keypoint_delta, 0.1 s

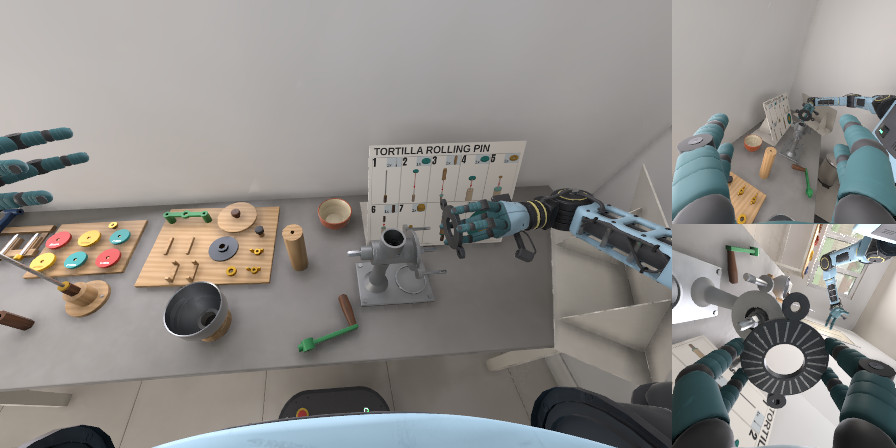R 249 425 317, -98 18 -6, -16 -94 -31, 79, tips 19 -47 131, 19 48 131, -19 48 131, -19 -47 131. L -370 210 261, 91 7 40, 40 -26 -88, 112, tips 19 66 131, 19 -66 131, -19 -66 131, -19 66 131. Base. Camera 1441, 0 79 61, 100 0 0

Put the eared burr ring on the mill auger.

R510573489482452484510473513t500519499i502471498m502472498r502527498 L500500500 B500500500
